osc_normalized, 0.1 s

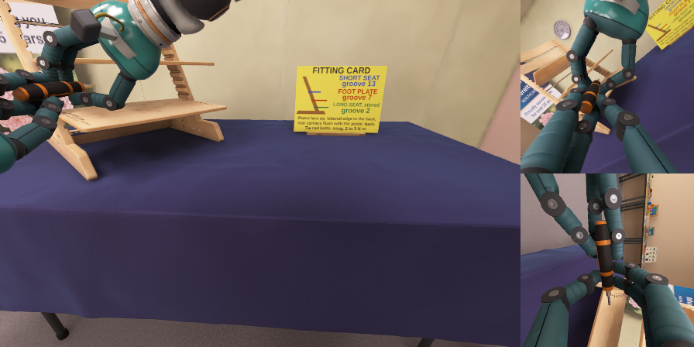R 593 -113 248, 64 60 -49, 38 31 87, 11, tips 0 -15 144, 12 13 146, -12 13 146. L 552 -85 225, 69 -72 3, -49 -50 -71, 0, tips 0 -9 148, 12 -37 158, -12 -15 157. Base. Head -46 26. Camera 168 -66 271, 63 -65 -44, -72 -70 0

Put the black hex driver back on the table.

[0.000, 0.000, 0.000, 0.000, 0.000, 0.000, 1.00, 0.000, 0.000, 0.000, 0.000, 0.000, 0.000, 0.000, 0.000, 0.000, 0.000, 0.000, 0.000, 0.000, 0.000, 0.000, 1.00, 0.000, 0.061, 0.066, 0.000, -0.140, 0.055, 0.000, -0.056, 0.003, 0.000, 0.000, 0.000, 0.000, 0.000]
